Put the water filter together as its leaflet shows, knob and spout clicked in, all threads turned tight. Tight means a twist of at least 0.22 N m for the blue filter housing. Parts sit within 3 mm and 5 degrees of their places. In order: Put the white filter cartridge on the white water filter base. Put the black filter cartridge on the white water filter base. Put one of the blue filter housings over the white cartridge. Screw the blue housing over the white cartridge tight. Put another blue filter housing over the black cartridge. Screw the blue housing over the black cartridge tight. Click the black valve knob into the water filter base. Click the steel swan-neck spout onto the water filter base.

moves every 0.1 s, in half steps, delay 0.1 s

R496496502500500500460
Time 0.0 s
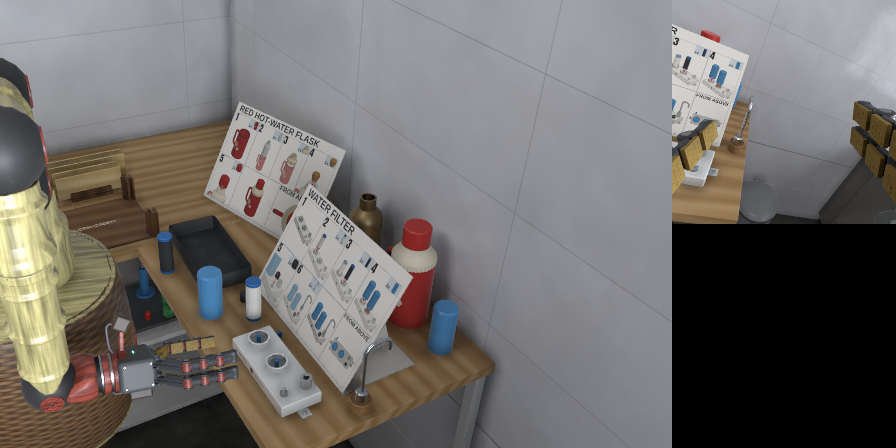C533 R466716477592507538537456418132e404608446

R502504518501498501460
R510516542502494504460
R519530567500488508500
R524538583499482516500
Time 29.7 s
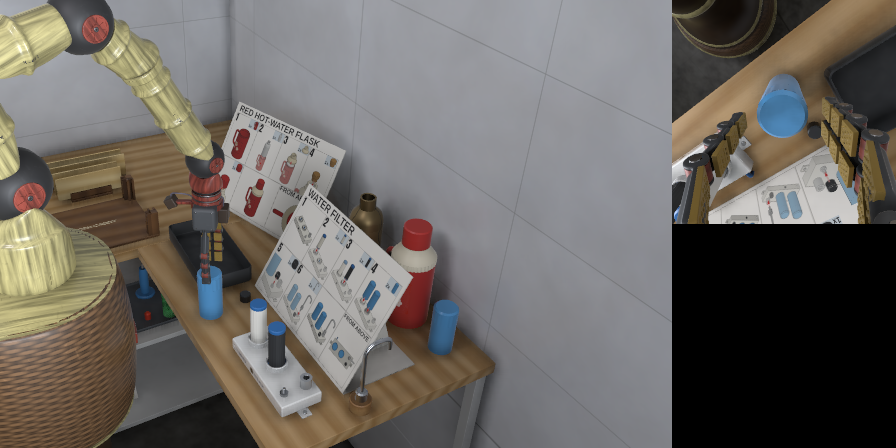C533 R442756591500600500503500600081e399602547

R497512497
hold
hold
R500498497501500501463
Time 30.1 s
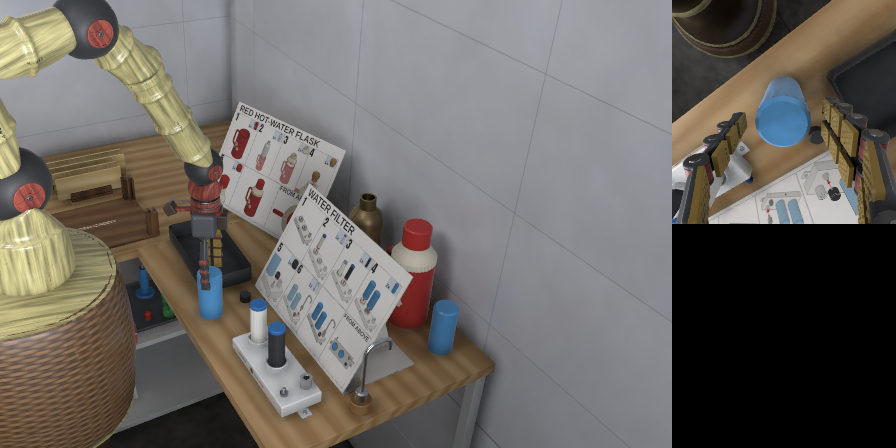C533 R441760591500600500503500600081e400605549

R500498497
R500498497500500500500
hold
hold
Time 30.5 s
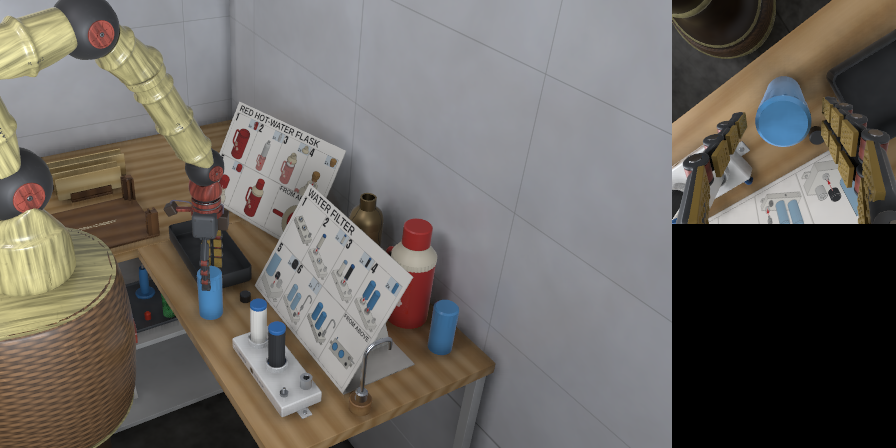C533 R441760591500600500503500600080e401605549

hold
hold
hold
hold
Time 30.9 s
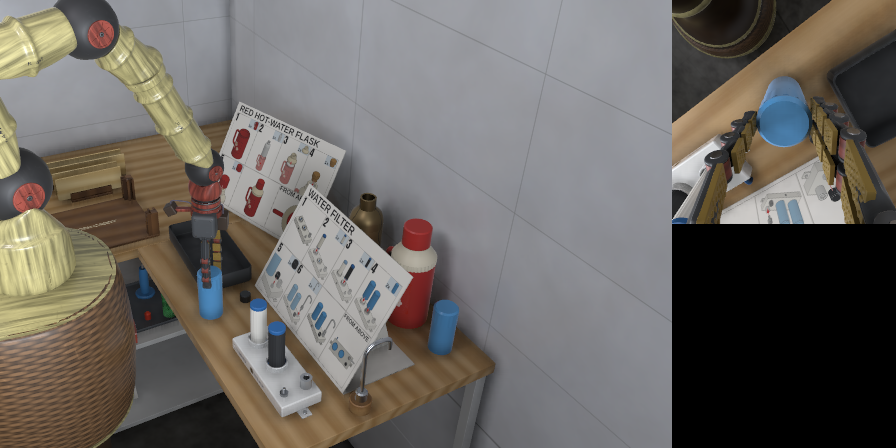C533 R441760591500600500503500600057e401605549

hold
hold
hold
hold
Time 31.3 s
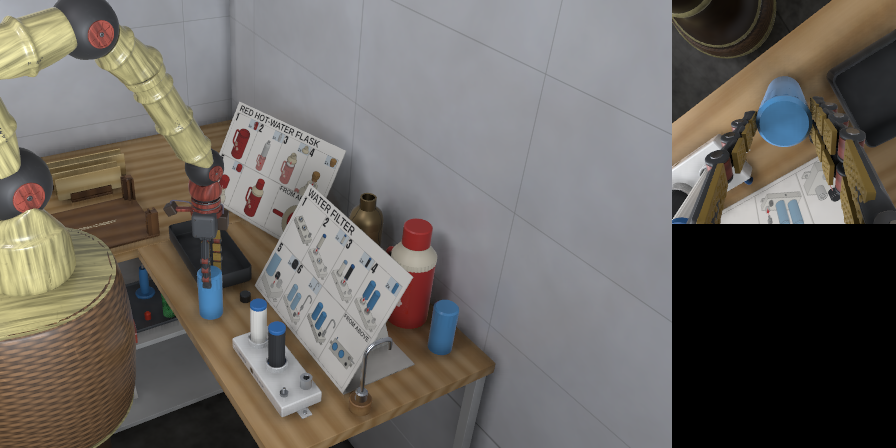C533 R441760591500600500503500600056e401605549

hold
R501468496500492500500
R504440493500482500500
R512424487500456500500
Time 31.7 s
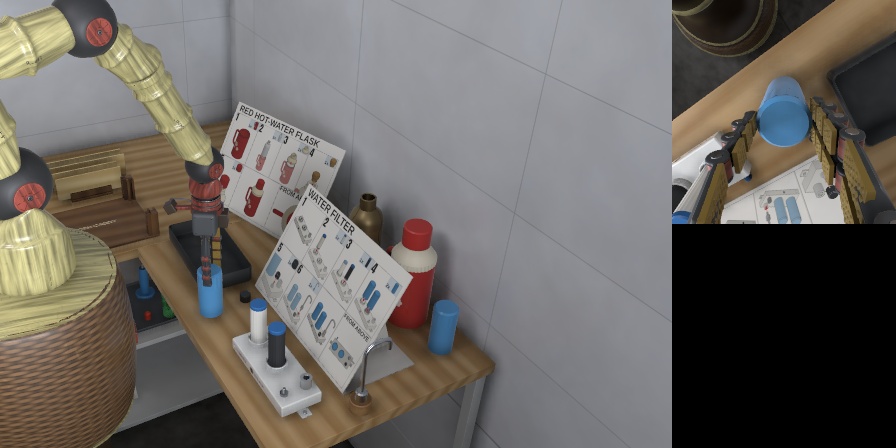C533 R442757591500600500499500600056e400604548

R518430478500432500500
R522438477500418500500
R522446477499416501500
R520452478499416501500
